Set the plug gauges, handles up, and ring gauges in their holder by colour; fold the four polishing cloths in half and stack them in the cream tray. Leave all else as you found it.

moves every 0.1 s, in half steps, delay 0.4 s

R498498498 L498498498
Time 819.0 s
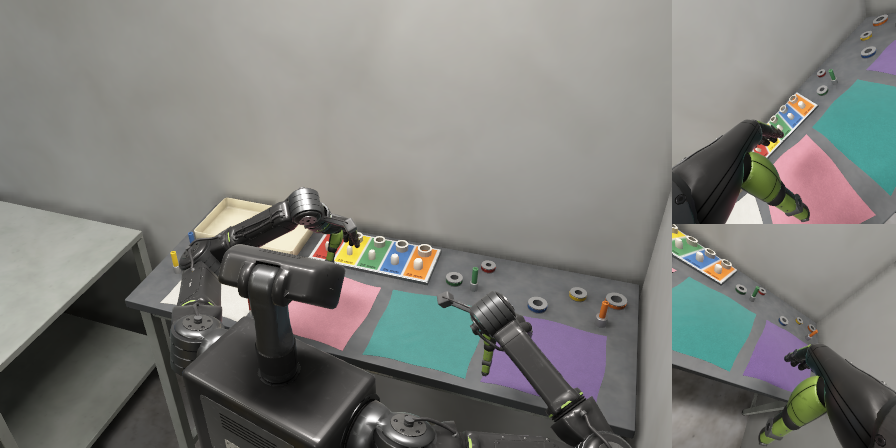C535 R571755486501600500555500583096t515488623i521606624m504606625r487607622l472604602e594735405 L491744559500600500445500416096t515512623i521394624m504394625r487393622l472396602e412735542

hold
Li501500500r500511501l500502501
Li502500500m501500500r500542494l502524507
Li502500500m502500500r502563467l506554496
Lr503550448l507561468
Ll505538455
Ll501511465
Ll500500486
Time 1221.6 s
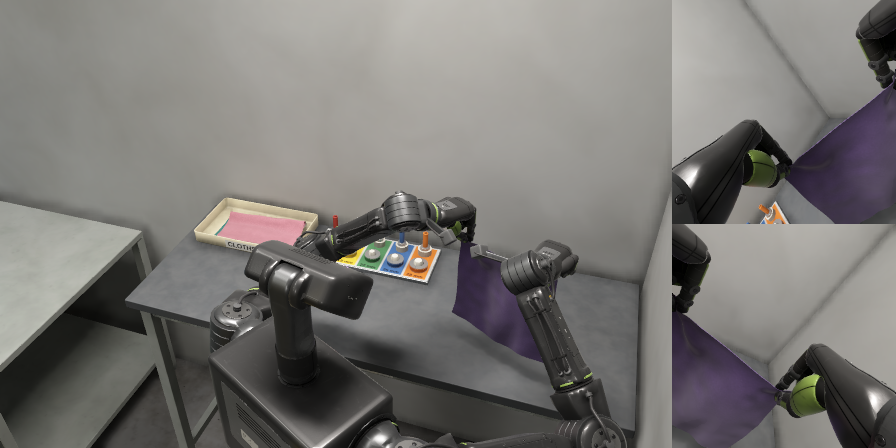C535 R595718503525591534556458571000t512536624i517547624m507545563r489543556l478542551e591733414 L561720539534591525427542447000t509458624i517450625m507455562r490457556l478458551e474733543

B502537518
B502543521
R496496497 B502548524
B502552527
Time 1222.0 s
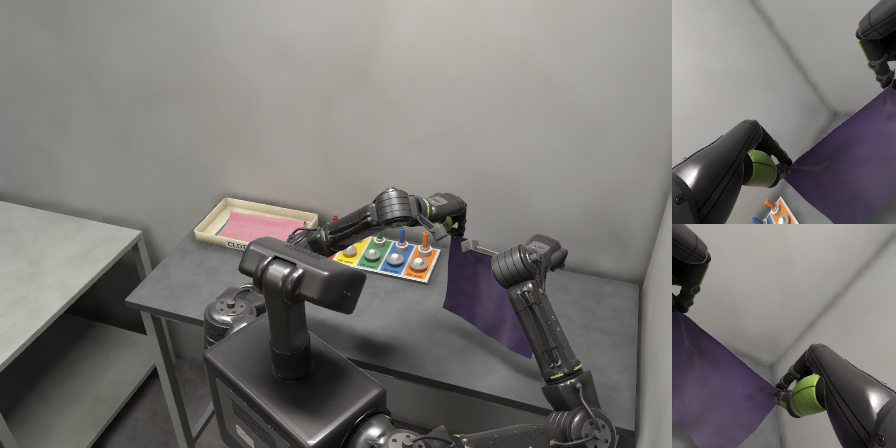C535 R590718510525591534554458573000t512536624i517547624m507545563r489543556l478542551e587733421 L555720546533591526428542445000t510458624i517450625m507455562r490457556l478458551e467733548

B503557529
B503561530
B502564531
B502565533
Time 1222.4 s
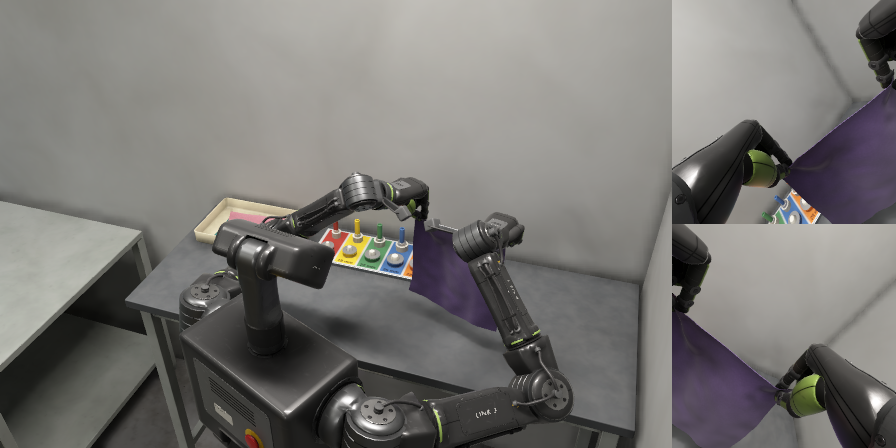C535 R572718531522591536550458576000t512536624i517547624m507545563r489543556l478542551e575733442 L535720565532591528431542441000t510458624i517450625m507455562r490457556l478458551e448733561

B503566534
B503567534
B502567533
B502565532
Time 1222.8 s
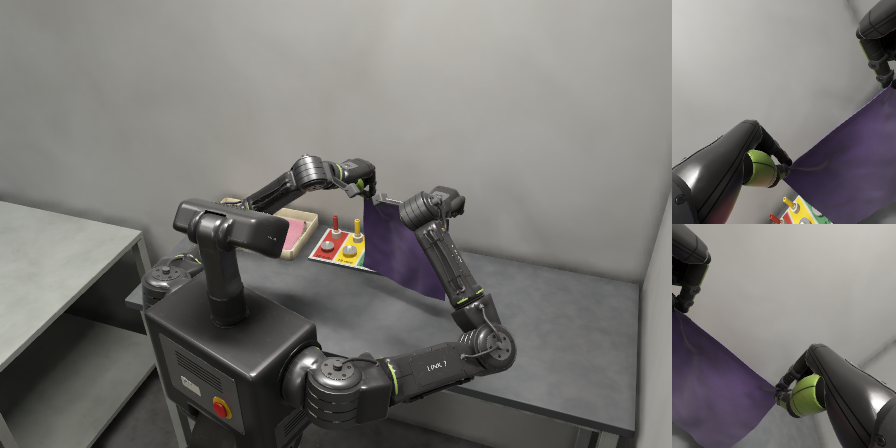C535 R541719564519591538541458581000t512536624i517547624m507545563r489543556l478542551e550733479 L501720593528591531438542434000t509458624i517450625m507455562r490457556l478458551e409733582

B503563532
B503560530
B502557528
B502553526
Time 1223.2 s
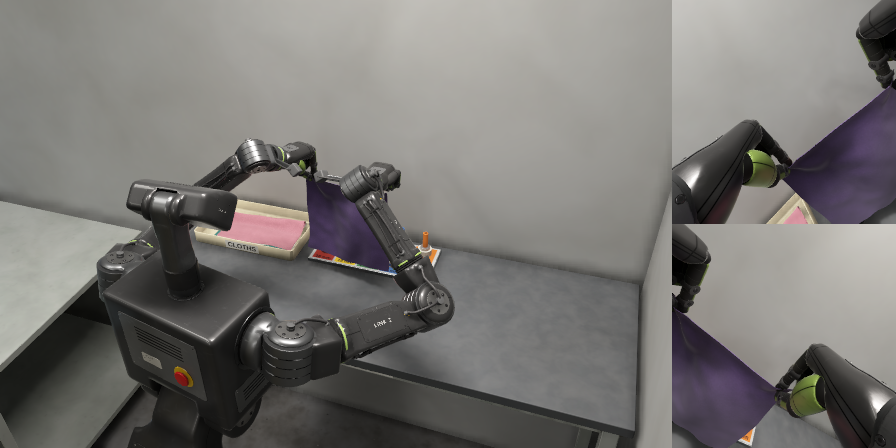C535 R507719592515591539533458585000t512536624i517547624m507545563r489543556l478542551e525733508 L463720617525591534445542428000t509458624i517450625m507455562r490457556l478458551e374733597

B502548524
B502543522
Ri503486494 B502536519
B502530515
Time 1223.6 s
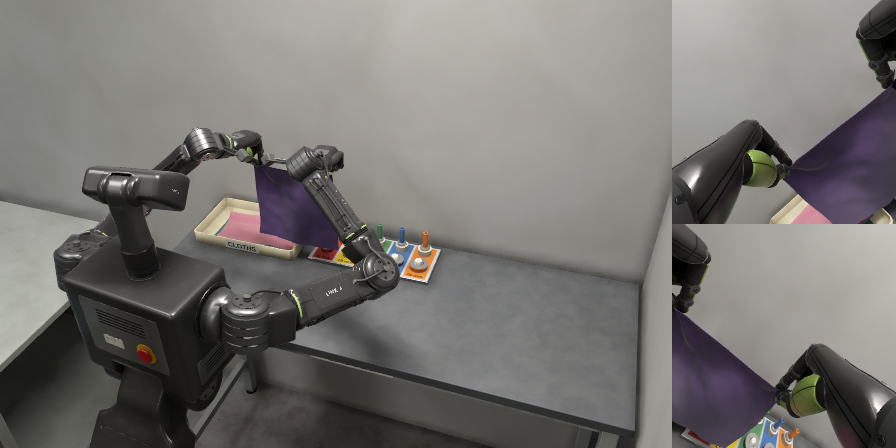C535 R477718612512591540526458587000t512536624i517547624m507545563r489543556l478542551e506733526 L433720633523591535451542424000t509458624i517450625m507455562r490457556l478458551e350733605

B502523511
B501516508
B500508504
hold
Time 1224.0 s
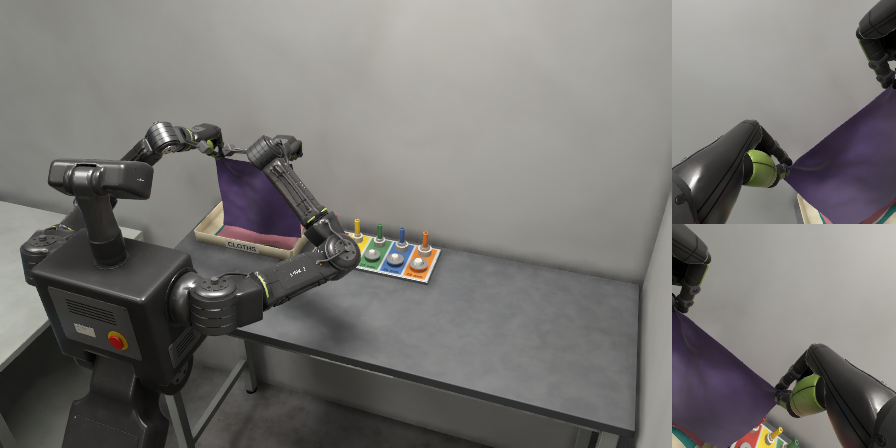C535 R450718627509591541519458589000t512536624i517547624m507545563r489543556l478542551e484733545 L403720646520591537457542420000t509458624i517450625m507455562r490457556l478458551e322733612

hold
hold
hold
hold
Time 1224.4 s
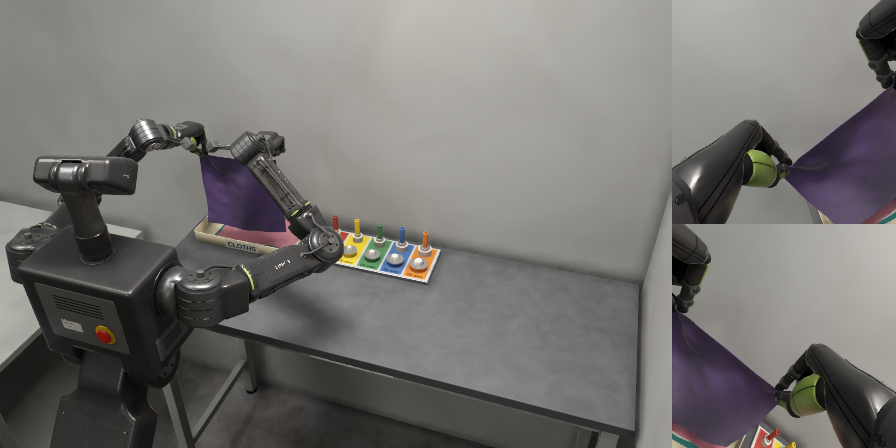C535 R442718631508591541518458589000t512536624i517547624m507545563r489543556l478542551e479733549 L395720649519591537458542419000t509458624i517450625m507455562r490457556l478458551e316733613

hold
hold
hold
hold
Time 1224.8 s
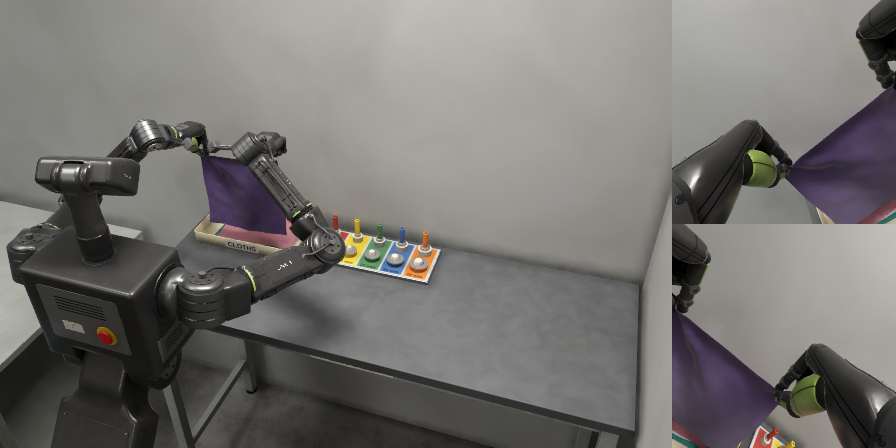C535 R443718631508591542518458589000t512536624i517547624m507545563r489543556l478542551e479733549 L396720648519591538458542419000t509458624i517450625m507455562r490457556l478458551e316733613

hold
hold
hold
hold
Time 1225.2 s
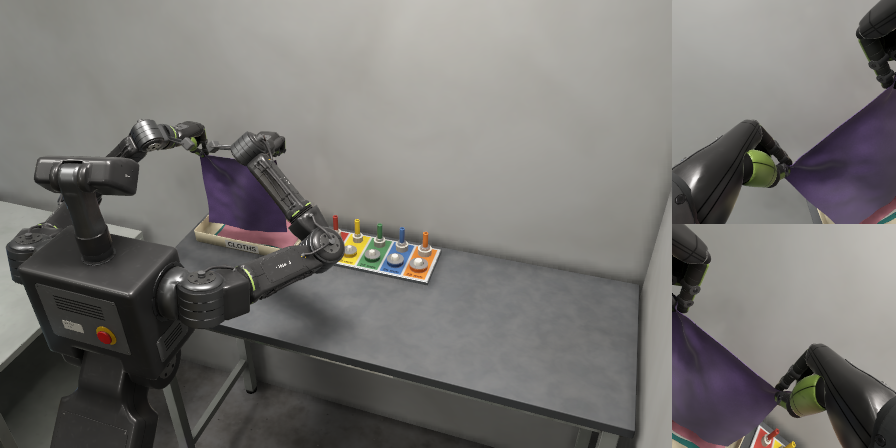C535 R443718631508591542518458589000t512536624i517547624m507545563r489543556l478542551e479733549 L396720648519591538458542419000t509458624i517450625m507455562r490457556l478458551e316733613

hold
hold
hold
hold
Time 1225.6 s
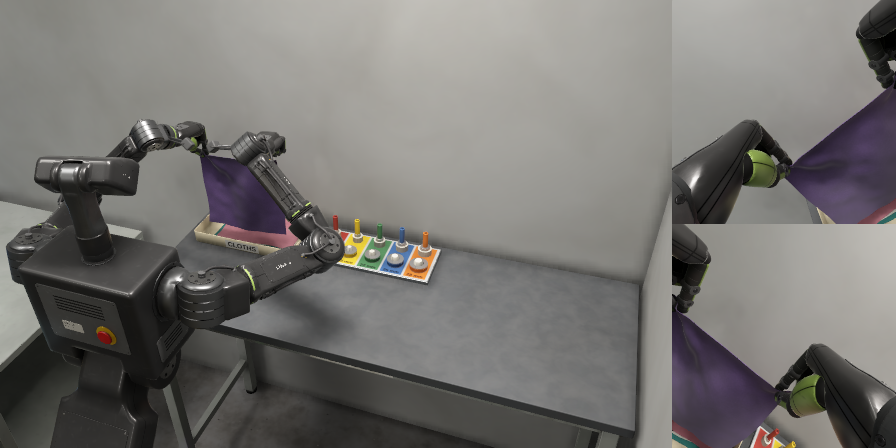C535 R443718631508591542518458589000t512536624i517547624m507545563r489543556l478542551e479733549 L396720649519591538458542419000t509458624i517450625m507455562r490457556l478458551e316733613

R498502498 L500502498
R498508498 L500508500
R500514498 L502514500
R500518498 L502516502
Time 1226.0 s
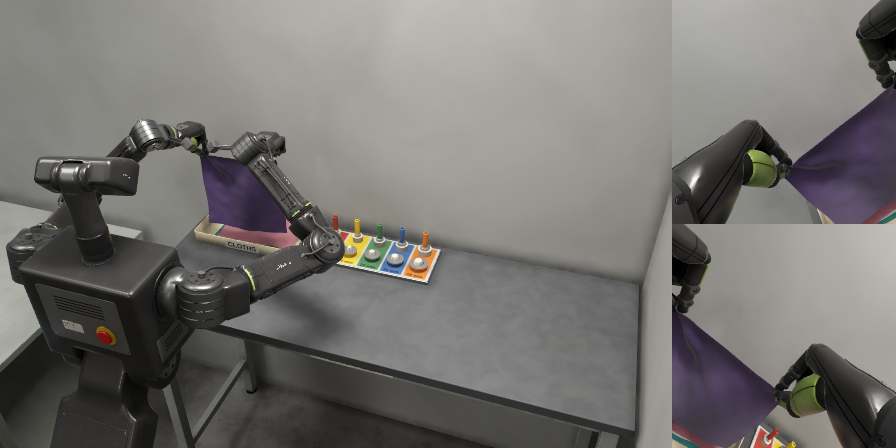C535 R443718631508591542518458589000t512536624i517547624m507545563r489543556l478542551e479733549 L396720648519591538458542419000t509458624i517450625m507455562r490457556l478458551e316733613

R500522500 L504522503
R502526500500502500500 L504526503
R502532498 L503530505
R500534498 L503532505500502498500
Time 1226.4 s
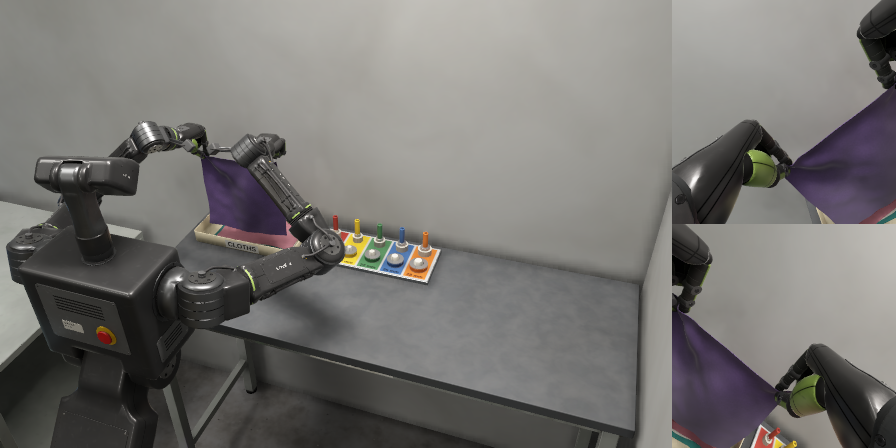C535 R443721631508591541518458589000t512536624i517547624m507545563r489543556l478542551e480735548 L397722649519591538458542419000t509458624i517450625m507455562r490457556l478458551e316735612

R500532502 L501532504
R503528509 L503530507
R505522517 L506524515
R510516524 L508516524
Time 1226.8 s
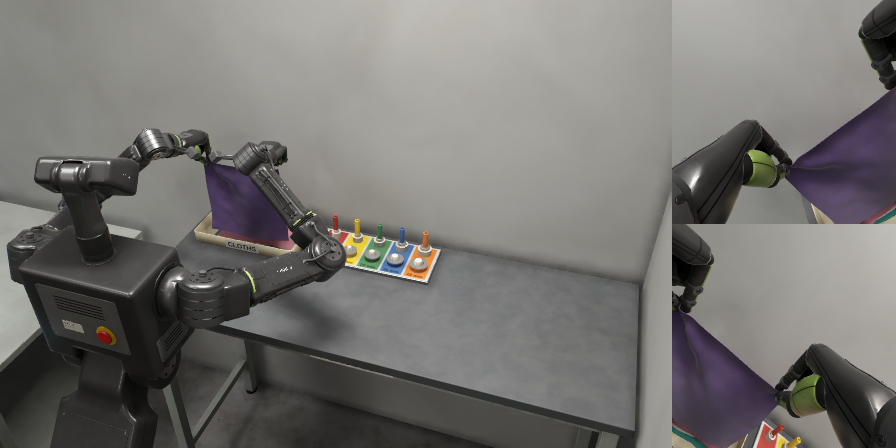C535 R443727631508591541519458589000t512536624i517547624m507545563r489543556l478542551e480738547 L397728650519591538458542419000t509458624i517450625m507455562r490457556l478458551e315738612

R510514528 L510512526
R510514528 L512514526
R510516526 L510516526
R510520524 L508520524
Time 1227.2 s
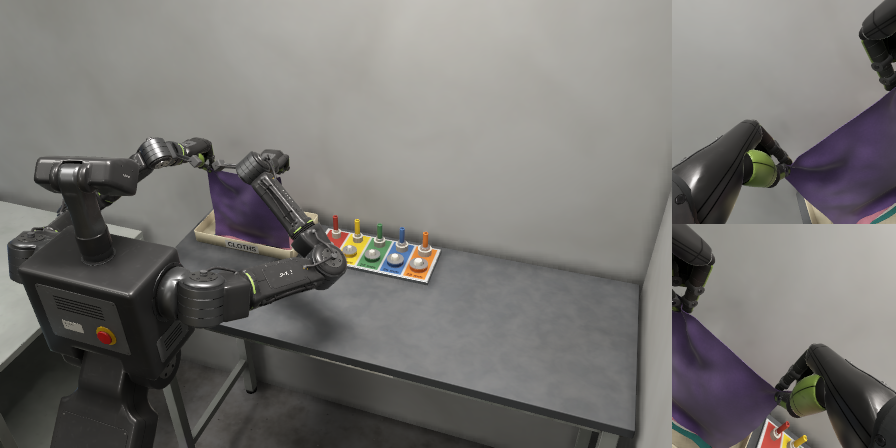C535 R444733634508591541519458589000t512536624i517547624m507545563r489543556l478542551e480742545 L398734652520591537458542420000t510458624i517450625m507455562r490457556l478458551e314742611

R509522522 L508522524
R507522521 L509522522
R509522522 L509522522
R509524522500500498500 L509522522
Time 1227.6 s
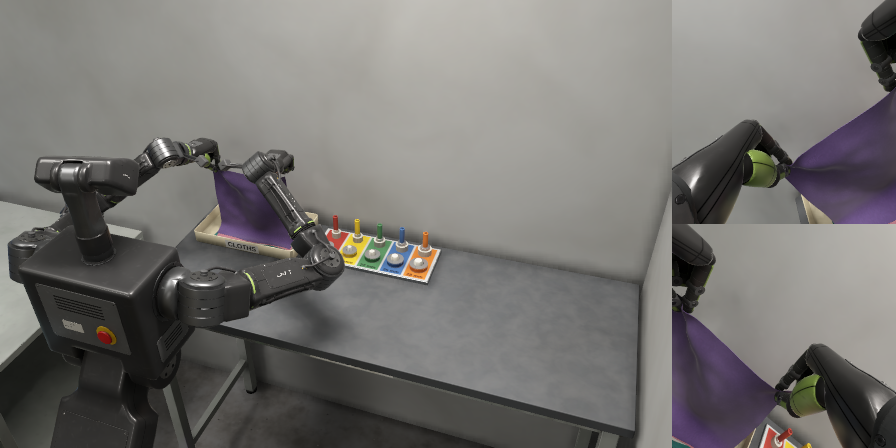C535 R447737640508591541519458589000t512536624i517547624m507545563r489543556l478542551e478744546 L401738659520591537458542420000t510458624i517450625m507455562r490457556l478458551e316744610

R508522524 L509522522
R508522524 L509522522
R509524522 L506522523e506498501
R509524522 L506522523e508502499
